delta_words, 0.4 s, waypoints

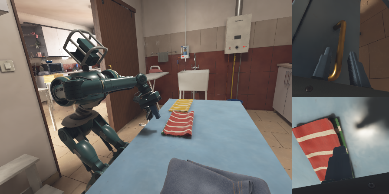R 40 293 704, 38 91 -17, -83 42 36, 0. L 27 467 1021, 18 30 -94, -44 88 20, 28. Base. Camera 1172, -2 25 97, 100 8 0

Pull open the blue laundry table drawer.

R right 0 L right 5 down 8 near 30
